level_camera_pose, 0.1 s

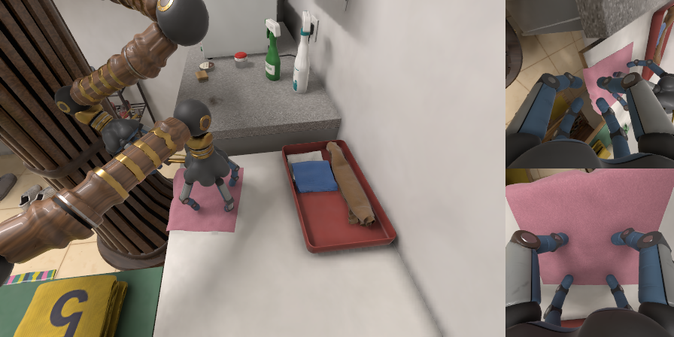R -149 580 433, 0 100 0, 76 0 65, 112, tips 0 -66 179, 66 0 179, 0 66 179, -66 0 179. L -345 542 543, 65 74 -17, 69 -47 55, 45, tips 0 32 179, 32 0 179, 0 -32 179, -33 0 179. Base. Camera 1419, -4 74 68, 100 5 0
R463645358500600500576500565112t500500500i500500500m500500500r500500500 L414636386565574483569453555045t500500500i500500500m500500500r500500500 B500500500

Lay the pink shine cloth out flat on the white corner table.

R464646358499600500576501565115m499502501r500501500 Li499500500r501500500
